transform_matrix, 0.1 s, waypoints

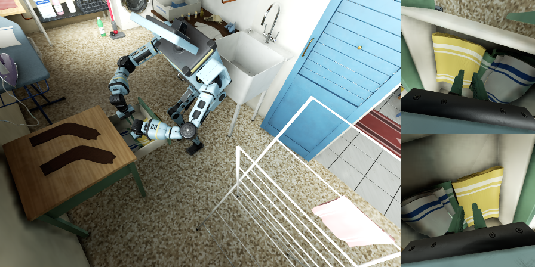R 522 -45 658, -18 25 -95, -98 -1 18, 20. L 520 97 653, -16 -31 -94, 98 2 -17, 20. Base. Camera 783 899 1806, -43 -41 -81, -78 62 10
right matrix: -0.036 -0.984 -0.176 0.522 -0.967 -0.010 0.254 -0.045 -0.252 0.179 -0.951 0.658; gripper: 0.020
left matrix: -0.069 0.985 -0.159 0.520 0.949 0.016 -0.314 0.097 -0.307 -0.173 -0.936 0.653; gripper: 0.020
base: 0.000 0.000 0.000

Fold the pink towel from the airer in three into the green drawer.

right matrix: -0.039 -0.981 -0.190 0.504 -0.968 -0.010 0.249 -0.045 -0.247 0.194 -0.950 0.687; gripper: 0.017
left matrix: -0.071 0.983 -0.169 0.501 0.949 0.015 -0.314 0.096 -0.306 -0.182 -0.934 0.681; gripper: 0.017
base: 0.000 0.000 -0.001
